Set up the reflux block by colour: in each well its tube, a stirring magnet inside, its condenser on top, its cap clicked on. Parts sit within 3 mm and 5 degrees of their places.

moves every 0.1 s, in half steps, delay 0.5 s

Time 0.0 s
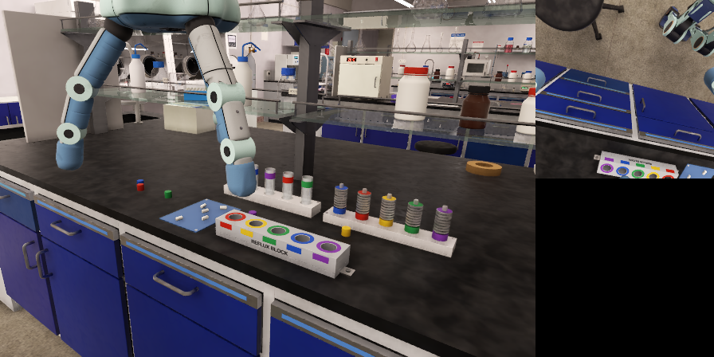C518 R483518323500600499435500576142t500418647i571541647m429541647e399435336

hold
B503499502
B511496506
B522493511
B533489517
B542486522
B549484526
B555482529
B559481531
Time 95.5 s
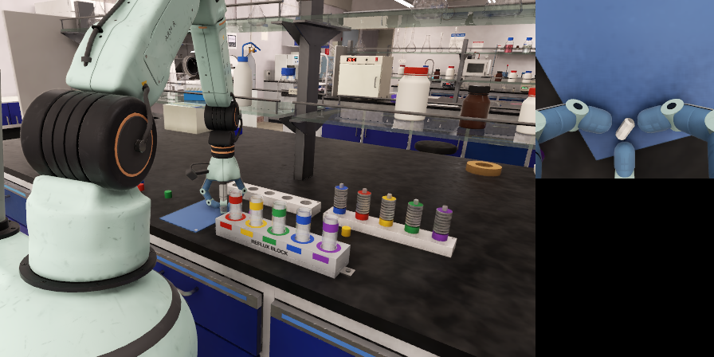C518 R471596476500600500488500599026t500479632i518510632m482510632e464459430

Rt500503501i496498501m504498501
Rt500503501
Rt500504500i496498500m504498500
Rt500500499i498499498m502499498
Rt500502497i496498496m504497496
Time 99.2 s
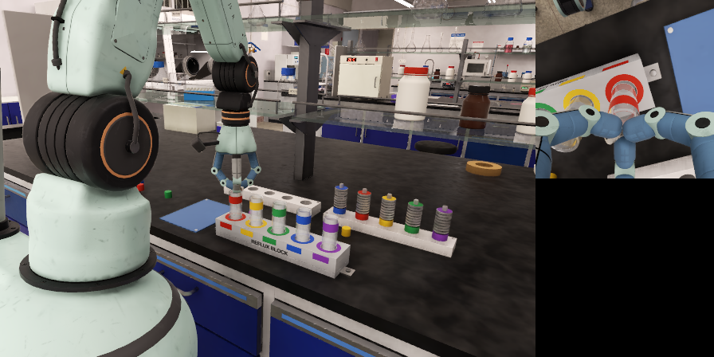C518 R483570443500600500488500599004t500489632i506504630m490506633e461437395

Rt500501500i499500500m500499500
Rt500498500i502501500m498501500
Rt500496500i504502500m496502500
Rt500490500i510506501m492505500
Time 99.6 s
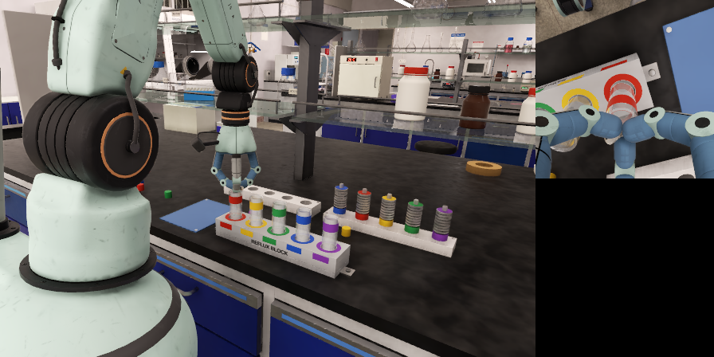C518 R483570444500600500488500599004t500489632i506503630m490506633e461438396

Rt500492500i510506502m493504500
hold
hold
Ri502502501
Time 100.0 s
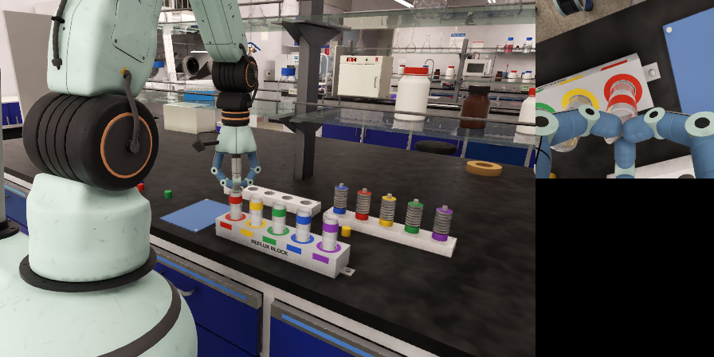C518 R483570444500600500488500599005t500488633i506503630m490506633e461438396

hold
hold
hold
R498482499
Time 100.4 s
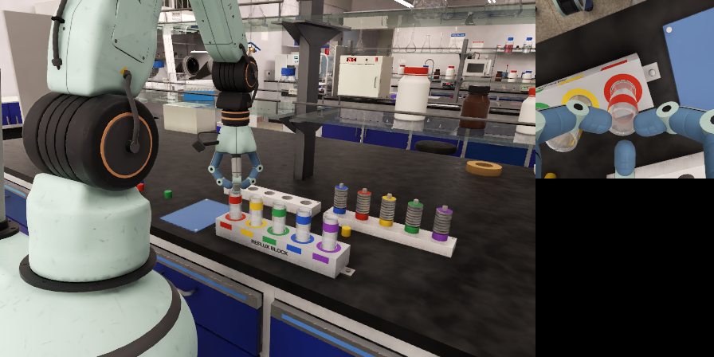C518 R483570444500600500488500599024t500479633i516509631m483510633e461438396

R498466499
R501474498
hold
hold
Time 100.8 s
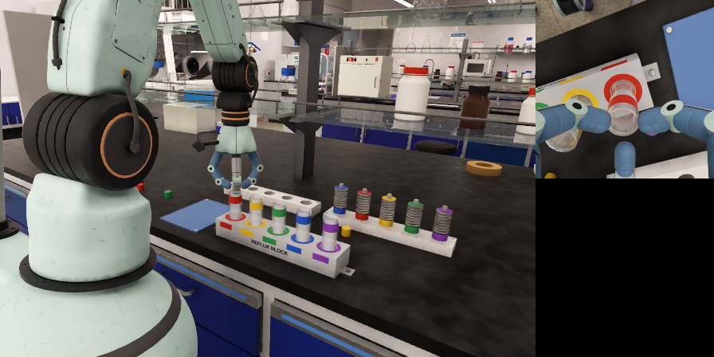C518 R483570444500600500488500599026t500479632i517510632m482511633e461438396

R499500502
Ri501500501
Rt500493506i507503506m494503505
Rt500477514i523513515m478513514
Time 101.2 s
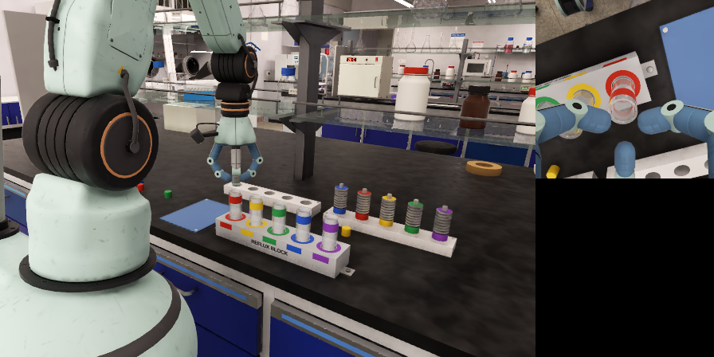C518 R483565444500600500488500599026t500479632i517511632m482511633e459436392

Rt500454516i538522516m462522516
Rt500450509i545526509m455526509
Rt500465501i531518501m469518501
Rt500480497i519511497m481511497
